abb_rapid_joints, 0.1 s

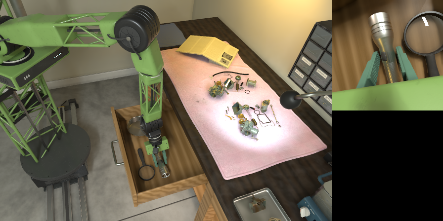R joints -4 71 109 42 -29 -170, 867 -17 11, 39 -30 -87, -72 -69 -9, 39. Torso joints 816. Base. Camera 1113 -592 1077, -26 63 -73, 91 42 4
MoveAbsJ [-4.4,71.0,108.9,41.9,-29.5,-169.8], vmax, fine, tool0;
g_MoveTo 39.3;
Set_torso [815.6];
Set_base [0.0,0.0,0.0];

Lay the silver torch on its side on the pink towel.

g_MoveTo 0.3;
Set_base [0.2,0.0,0.0];
